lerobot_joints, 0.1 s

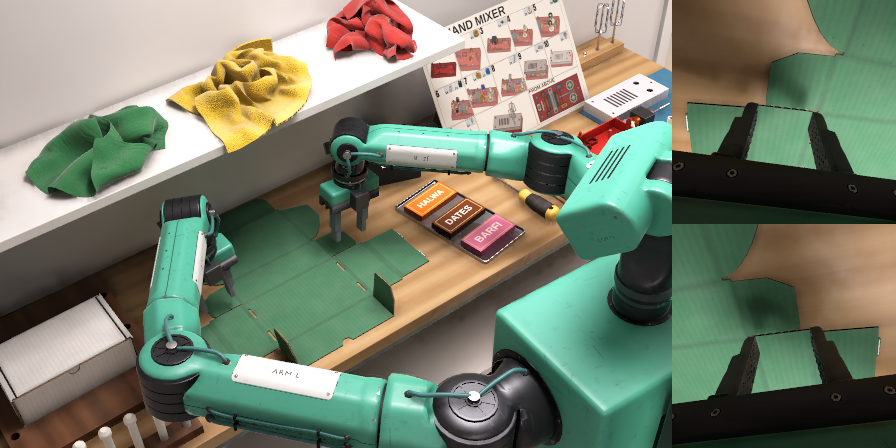R joints 84 1 -80 54 -97 91 -132, 715 59 45, -2 9 -100, 7 -99 -9, 50. L joints 92 48 -97 76 -82 83 -149, 693 362 45, -1 -9 -100, 7 -99 9, 50. Torso joints 574. Base. Camera -438 686 1211, 67 -35 -66, -51 -86 -6
{"right_j1.pos": 83.7, "right_j2.pos": 1.2, "right_j3.pos": -80.0, "right_j4.pos": 53.9, "right_j5.pos": -97.2, "right_j6.pos": 90.5, "right_j7.pos": -132.0, "right_grip.pos": 46, "left_j1.pos": 92.4, "left_j2.pos": 47.9, "left_j3.pos": -96.6, "left_j4.pos": 75.7, "left_j5.pos": -82.4, "left_j6.pos": 83.5, "left_j7.pos": -148.8, "left_grip.pos": 45, "t1.pos": 573.7, "forward.pos": 0.0, "left.pos": 0.0, "turn_left.pos": 0.0}

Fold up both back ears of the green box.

{"right_j1.pos": 83.1, "right_j2.pos": -0.8, "right_j3.pos": -80.9, "right_j4.pos": 49.0, "right_j5.pos": -98.1, "right_j6.pos": 88.7, "right_j7.pos": -134.9, "right_grip.pos": 46, "left_j1.pos": 90.8, "left_j2.pos": 45.8, "left_j3.pos": -96.7, "left_j4.pos": 71.8, "left_j5.pos": -82.9, "left_j6.pos": 82.3, "left_j7.pos": -150.7, "left_grip.pos": 45, "t1.pos": 573.9, "forward.pos": -0.1, "left.pos": -0.2, "turn_left.pos": 0.0}
